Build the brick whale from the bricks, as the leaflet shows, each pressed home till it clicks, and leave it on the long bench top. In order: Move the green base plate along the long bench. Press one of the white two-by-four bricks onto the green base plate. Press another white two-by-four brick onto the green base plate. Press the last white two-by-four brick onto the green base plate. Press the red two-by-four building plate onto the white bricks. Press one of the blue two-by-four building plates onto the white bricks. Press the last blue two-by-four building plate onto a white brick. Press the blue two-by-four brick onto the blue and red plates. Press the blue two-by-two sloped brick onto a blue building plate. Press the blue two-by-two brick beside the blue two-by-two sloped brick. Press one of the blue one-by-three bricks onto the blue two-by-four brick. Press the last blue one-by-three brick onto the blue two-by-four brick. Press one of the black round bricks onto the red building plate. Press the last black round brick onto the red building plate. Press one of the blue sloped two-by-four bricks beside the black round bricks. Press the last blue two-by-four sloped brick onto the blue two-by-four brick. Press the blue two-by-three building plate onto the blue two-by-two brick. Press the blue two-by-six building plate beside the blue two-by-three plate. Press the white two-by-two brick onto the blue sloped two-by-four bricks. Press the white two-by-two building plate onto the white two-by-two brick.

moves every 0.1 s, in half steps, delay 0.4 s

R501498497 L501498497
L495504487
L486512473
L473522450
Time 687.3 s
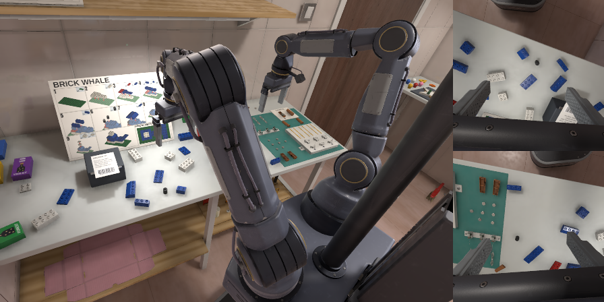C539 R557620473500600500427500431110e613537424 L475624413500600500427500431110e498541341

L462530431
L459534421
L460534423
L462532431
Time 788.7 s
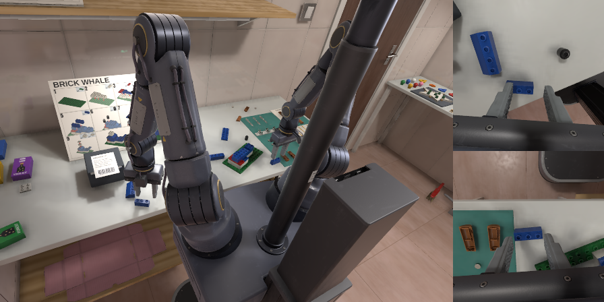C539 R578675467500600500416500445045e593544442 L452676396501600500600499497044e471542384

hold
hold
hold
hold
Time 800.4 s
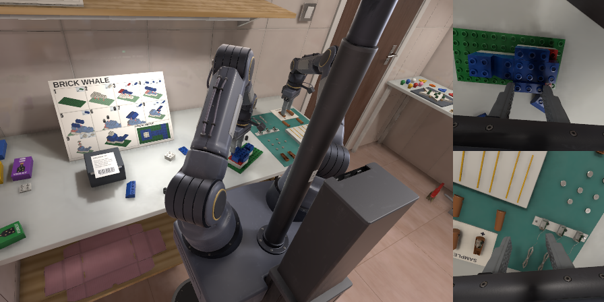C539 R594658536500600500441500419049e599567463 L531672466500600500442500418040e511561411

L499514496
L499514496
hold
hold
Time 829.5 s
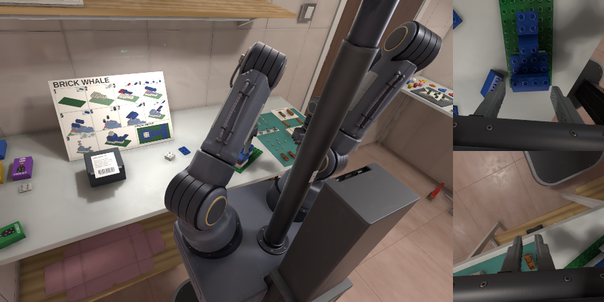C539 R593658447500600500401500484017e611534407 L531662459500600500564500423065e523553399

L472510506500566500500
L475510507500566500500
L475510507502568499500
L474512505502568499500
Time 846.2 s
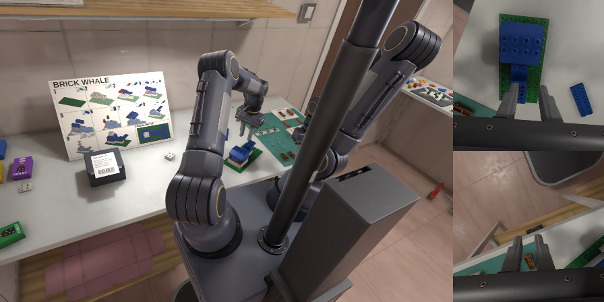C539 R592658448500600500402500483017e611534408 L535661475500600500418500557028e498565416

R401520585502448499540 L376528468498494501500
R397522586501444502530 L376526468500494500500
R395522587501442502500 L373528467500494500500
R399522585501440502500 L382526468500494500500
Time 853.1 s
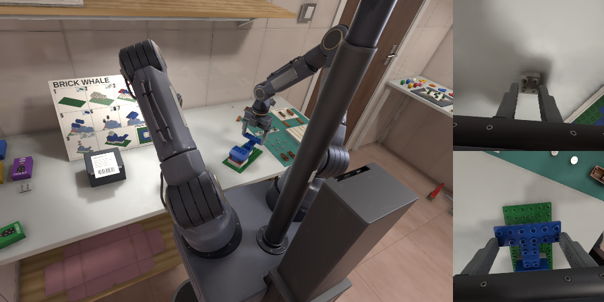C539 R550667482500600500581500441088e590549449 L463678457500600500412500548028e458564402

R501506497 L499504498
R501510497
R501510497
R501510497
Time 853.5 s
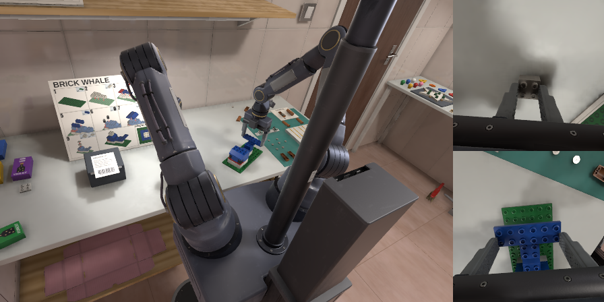C539 R550669482500600501581500441088e589550450 L463681457500600500412500548028e457565404

hold
hold
hold
hold
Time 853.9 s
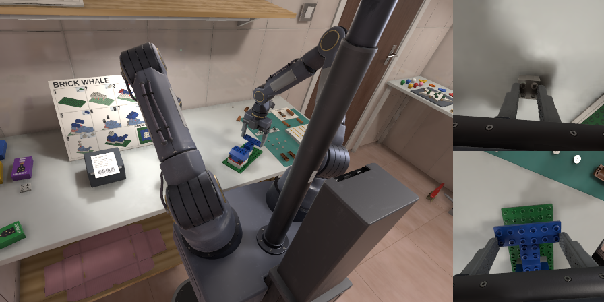C539 R550670482500600501581500441088e589551451 L463681457500600500412500548024e457565404

R501504497500500500510 L499486498
R499498498500500500509 L502468499
R499496498 L519448500500502500500
L538440499
R501496497 L568444501500504500500
R501492497 L596454501500506500500
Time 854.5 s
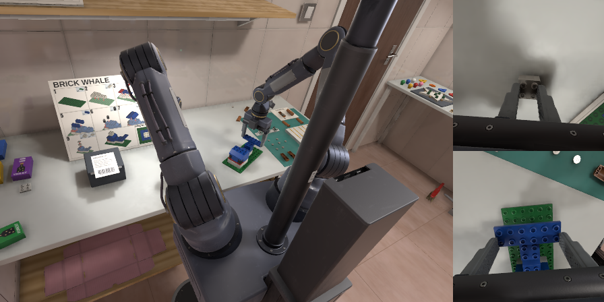C539 R550670482500600500581500441095e589551450 L463678458500600500412500548024e457564402

R503478501500506500500 L614462504500506500500
R503462509500512500500 L620466503500506500500
R506456534500524500500 L625470504500506500500
R510460558500536500500 L623470505500506500500
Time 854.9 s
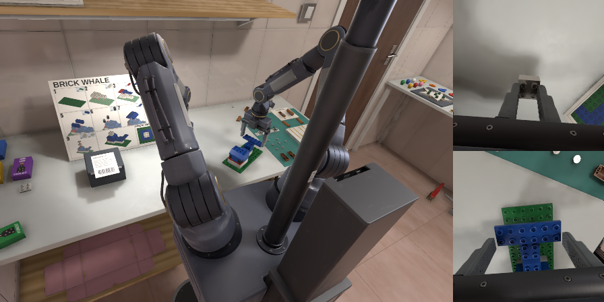C539 R550669482500600500581500441097e589550450 L476667458500600500414500550024e464557400

R515472576500548500500 L621470505499506498500
R517484583500554500500 L618472504499506498500
R517492583500552500500 L611476502500506500500
R516494573500544500500 L601482502502506499500
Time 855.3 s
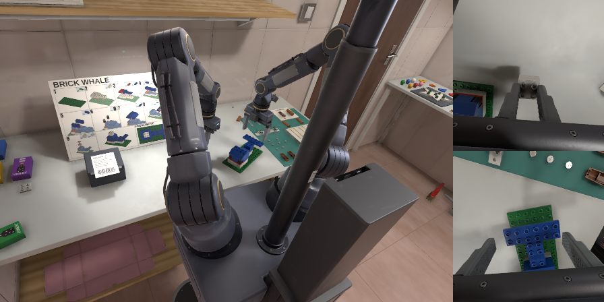C539 R551661489500600500570500428097e591549448 L502660460499600500416499554024e478553403

R513494559500534500500 L582496502
R509494548502526499500 L564508500
R507496536502516499500 L538520499
R504498524502510499500 L516522498500502500500
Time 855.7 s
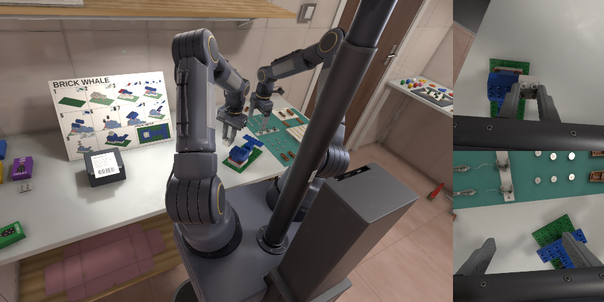C539 R555659506500600500539500408097e589553453 L526655461500600500418500558024e490554406

R502498512 L502516499
L499508498
hold
L499500496
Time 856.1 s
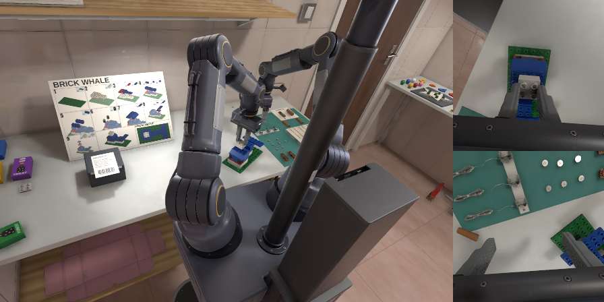C539 R556658515500600500526500403097e588557457 L535659461500600500419500558024e496556409

hold
hold
hold
hold
L499498496
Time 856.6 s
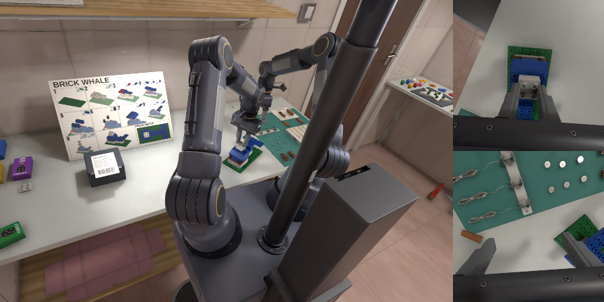C539 R556658515500600500526500403097e588557457 L535660461500600500419500559024e497557409

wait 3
L499504496
L499508496
L497510497
L497508497
L499508496
L499508498
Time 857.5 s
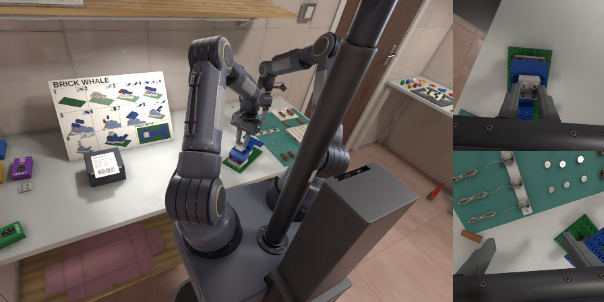C539 R556658515500600500526500403097e588557457 L535661461500600500419500559024e497557409

L499510496
R499498498 L499514496
L499518496
L499516496
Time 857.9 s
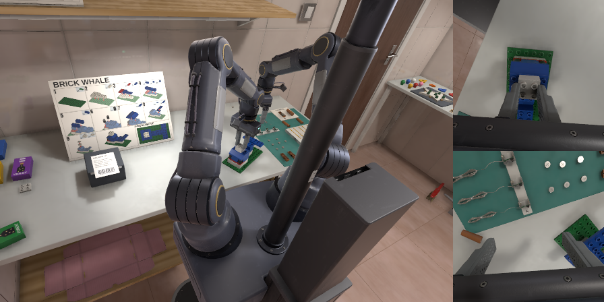C539 R556658515500600500526500403097e588557457 L535662461500600500419500558024e497558410

L499516496
hold
hold
L499506496500500500510
L499498496500500500509
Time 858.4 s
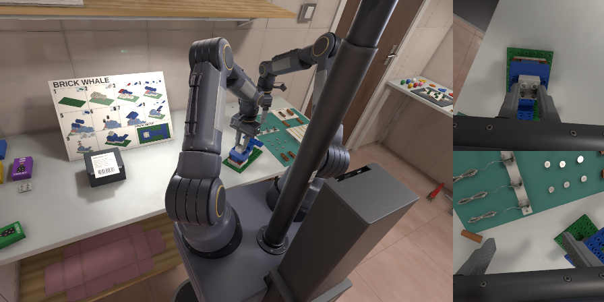C539 R556658515500600500526500403097e588557457 L535663461500600500419500558024e497558410

L499496496
hold
L499496498
L499492498
L494476496500498500500
L485460488500496500495
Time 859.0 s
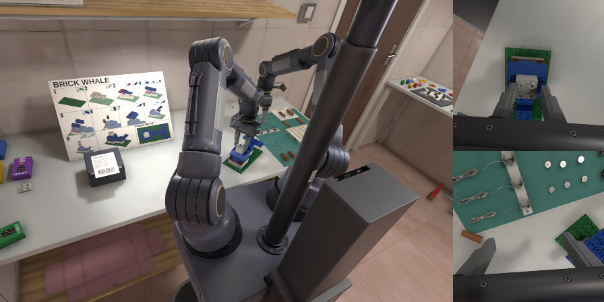C539 R556658516500600500526500403097e588557457 L535663461500600500419500558034e497558410

L461462474500492500500e462470471
L436474457500490500500
L409492443500488500500
L393504434500484500500
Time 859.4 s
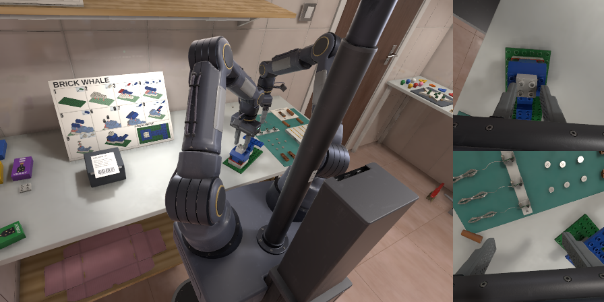C539 R556658516500600500526500403097e588557457 L534660461500600500418500558028e495555408

L384512427500482500500
L387514428500482500500
L386514426500480500500
L384514427500478500500
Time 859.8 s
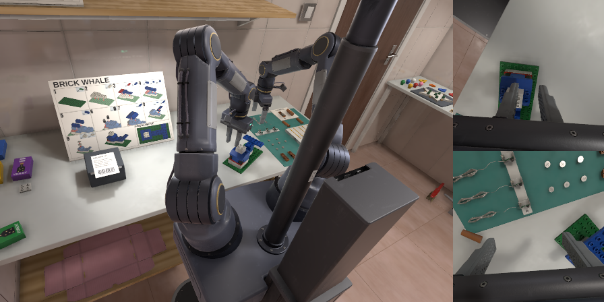C539 R556658515500600500526500403097e588557457 L519656451500600500414500551028e483548398

L384514427500478500500
L385514429498476501500
L385514429498476501500
L388514430500476500500
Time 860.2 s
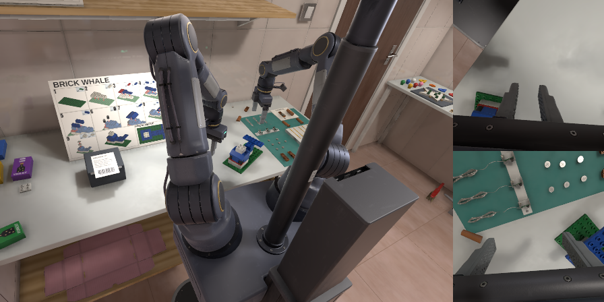C539 R556658515500600500526500403097e588557457 L495659437500600501408500538028e472543385

L384514427500476500500
L387514428501476502500
L387514428499474503500
L385512429498474501500
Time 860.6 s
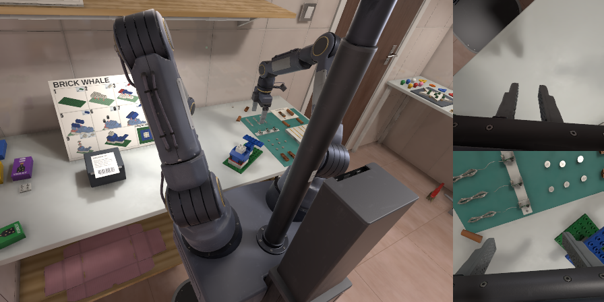C539 R556658515500600500526500403097e588557457 L471662422501600500402500522028e462541373

L386512431500476500500
L388514430500476500500
L383514434501474502500
L379514442499474503500
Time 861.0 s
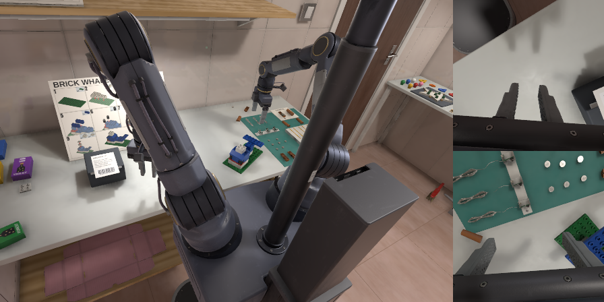C539 R556658515500600500526500403097e588557457 L447665407500600500400500504028e455542363

L376514457498476501500
L371516472500478500500
L367516491501478502500
L373514508501478502500
